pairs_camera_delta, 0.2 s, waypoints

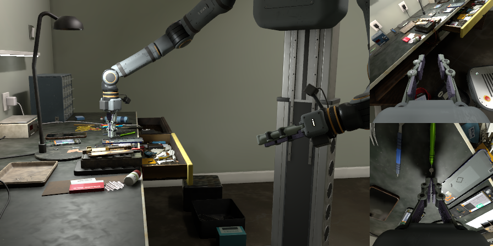R -299 42 1486, -1 98 17, 78 12 -62, 1. L 203 41 884, -83 29 47, 54 17 83, 32. Camera 1081, 0 -99 -17

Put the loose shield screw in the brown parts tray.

R: position x=+0 y=-6 z=-4 grip=-1 | L: position x=+0 y=+0 z=+0 rotation rx=-0.1 ry=+0.0 rz=+0.0
